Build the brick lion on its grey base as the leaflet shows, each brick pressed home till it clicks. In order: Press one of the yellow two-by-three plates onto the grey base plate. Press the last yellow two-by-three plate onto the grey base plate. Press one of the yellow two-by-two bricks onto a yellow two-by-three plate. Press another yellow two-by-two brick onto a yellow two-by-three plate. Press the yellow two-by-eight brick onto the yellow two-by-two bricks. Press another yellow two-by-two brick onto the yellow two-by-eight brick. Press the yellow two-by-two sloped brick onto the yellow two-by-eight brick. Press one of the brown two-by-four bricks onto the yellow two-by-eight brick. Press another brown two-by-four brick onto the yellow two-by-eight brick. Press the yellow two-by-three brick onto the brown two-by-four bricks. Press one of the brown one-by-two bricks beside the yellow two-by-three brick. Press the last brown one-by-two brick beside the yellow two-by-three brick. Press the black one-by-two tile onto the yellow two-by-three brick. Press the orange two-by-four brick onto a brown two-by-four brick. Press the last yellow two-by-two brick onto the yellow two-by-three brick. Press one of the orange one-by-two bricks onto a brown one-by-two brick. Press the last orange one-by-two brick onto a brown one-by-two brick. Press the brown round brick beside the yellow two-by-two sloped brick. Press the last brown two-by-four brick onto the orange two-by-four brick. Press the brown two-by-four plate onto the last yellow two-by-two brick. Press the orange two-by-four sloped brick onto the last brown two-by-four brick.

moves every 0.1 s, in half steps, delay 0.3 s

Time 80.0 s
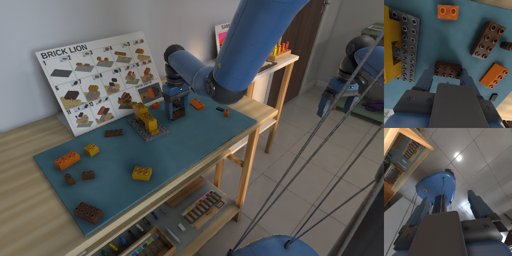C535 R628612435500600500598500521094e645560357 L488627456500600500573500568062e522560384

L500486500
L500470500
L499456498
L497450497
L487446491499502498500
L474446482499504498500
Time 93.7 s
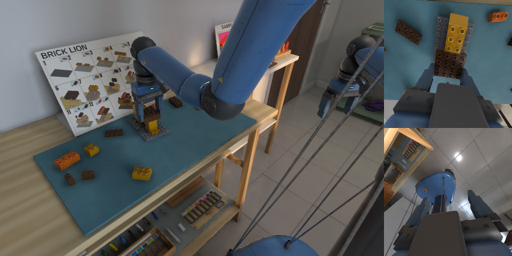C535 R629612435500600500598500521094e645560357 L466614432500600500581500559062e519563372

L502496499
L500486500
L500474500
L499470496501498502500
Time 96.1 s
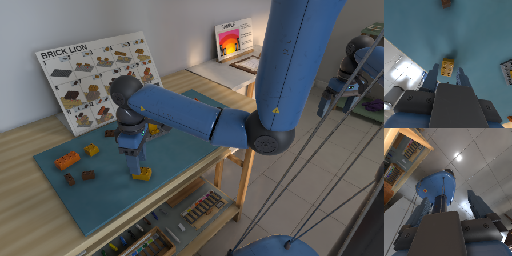C535 R628612435500600500598500521094e645560357 L465621377500600500514500599045e540568350

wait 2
L502506499
L502512499
L500520500500498500500
L500526500500498500472
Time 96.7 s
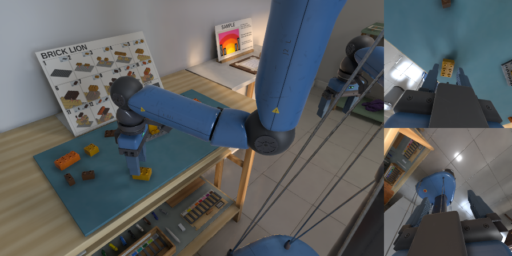C535 R628612435500600500598500521094e645560357 L465621377500600500515500599045e540568350

L500520500
L500512500
hold
hold
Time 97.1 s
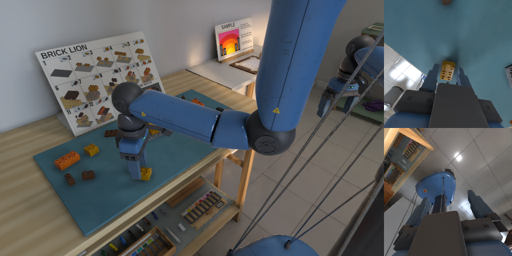C535 R628612435500600500598500521094e645560357 L465625377500600500514500599045e540568349

L500500500500500500490
L500500500500500500490
L500498500500500500490
L501488504500502500500
L501478512500506500500
L500470531500514500500
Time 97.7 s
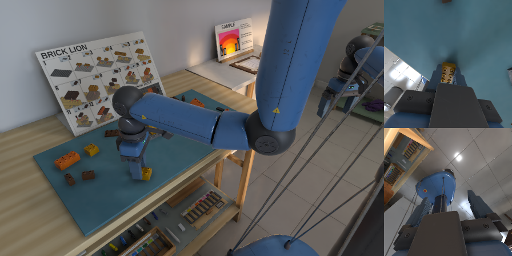C535 R628612435500600500598500521094e645560357 L465627377500600500514500599030e540568349

L502462551500522500500
L501458572500530500500
L503456584499534498500
L502456589501536498500
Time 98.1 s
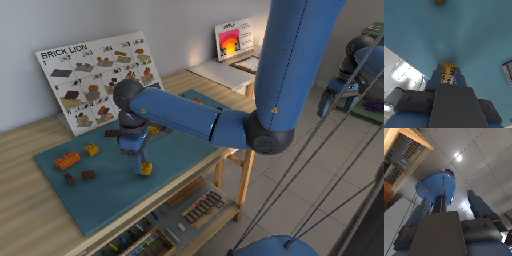C535 R628612435500600500598500521094e645560357 L465623381500600500519500598030e539568350

L502458589502538499500
L502462589502538499500
L504468588500536500500
L504476588500536500500
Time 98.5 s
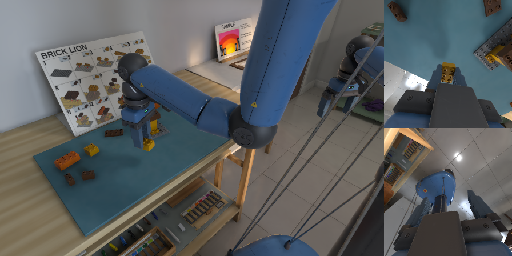C535 R628612435500600500598500521094e645560357 L465613398500600500543500590030e531567355

L503482584502536499500
L501492572502530499500
L501500558500524500500
L502504537500516500500
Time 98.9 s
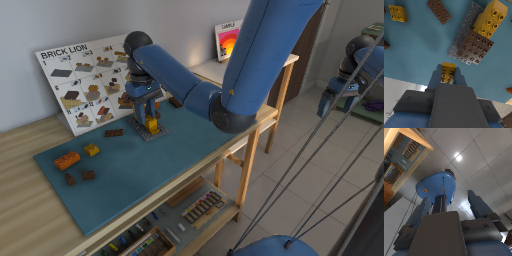C535 R628612435500600500598500521094e645560357 L466607416500600499564501576030e523565365

L501506518502508499500
L500506508
L501504502
hold
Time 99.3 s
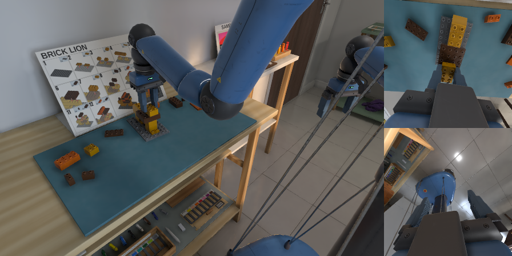C535 R628612435500600500598500521094e645560357 L466606431500600499580500560030e518563373

hold
hold
hold
hold
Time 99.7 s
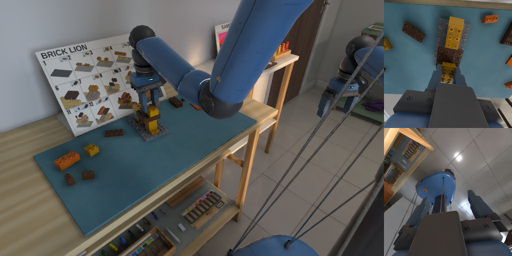C535 R628612435500600500598500521094e645560357 L466607432500600500581500559030e518563373

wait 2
L498502501
L498506501
L500506500
L500504500
L500504500
L500506500
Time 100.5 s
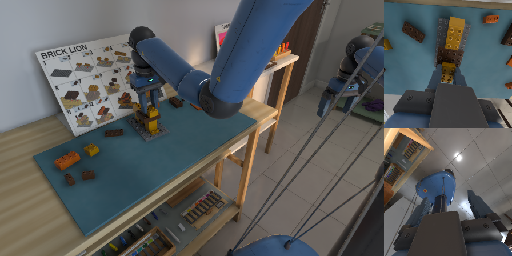C535 R628612435500600500598500521094e645560357 L466608432500600500581500559030e518562373

L499512498
L501518498498502501500
L501524496498502499500
L503526495497500497500
